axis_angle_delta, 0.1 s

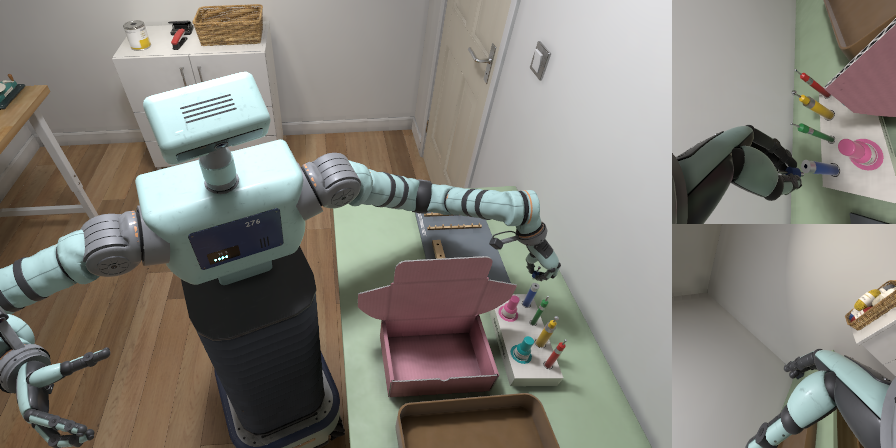R 414 -243 1268, 29 95 10, 96 -29 -2, 81, tips 13 -10 103, 18 89 104, 3 90 105. L 341 642 962, -14 18 -97, -91 -40 6, 6, tips 13 -28 105, 20 -47 105, 6 -47 106. Base. Camera 751 -40 1804, -65 26 -72, 39 92 -2

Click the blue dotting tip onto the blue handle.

right position: 0.0 0.0 0.0; rotation: 0.21 -0.84 0.50 0.1
left position: 1.1 0.4 -0.5; rotation: 0.13 -0.19 0.97 0.7; gripper: 0.0; thumb: 0.0 -1.5 -0.5; index: -0.2 0.8 -0.3; middle: -0.1 0.8 -0.4
base: 0.0 0.0 0.0
